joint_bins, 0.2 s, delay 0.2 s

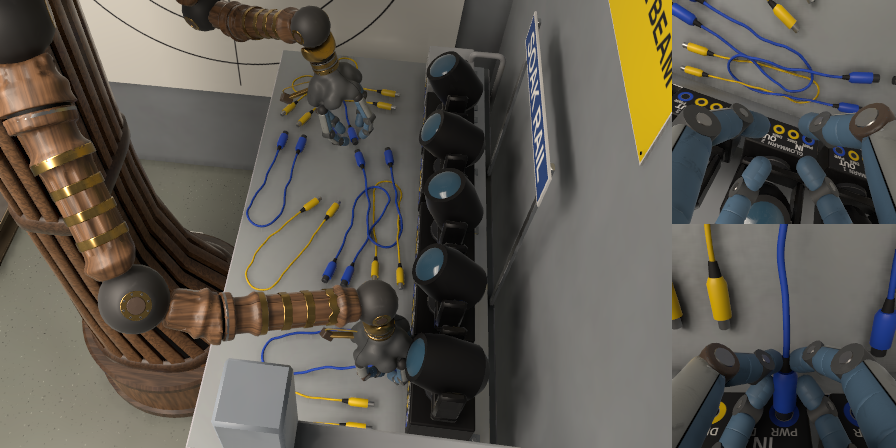R joints 62 47 -94 75 45 -69 -25, 695 -398 67, 14 0 -99, 69 72 10, 20, tips 0 -14 178, 17 2 179, 3 25 177, -22 -3 177. L joints 72 19 -101 124 13 -99 10, 562 97 256, 34 -10 -94, -83 44 -35, 43, tips 0 32 179, 31 0 178, 0 -31 178, -31 0 179. Torso joints 655. Base. Camera 632 -954 1391, -5 57 -82, 99 12 2

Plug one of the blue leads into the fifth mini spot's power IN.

139 124 123 138 117 138 129 4 128 139 120 114 128 117 128 114 118 143 128 117 128 128 128 128 128 128 128 56 128 128 128 128 128 128 128 128 128 128 128 128 128 128 128 128
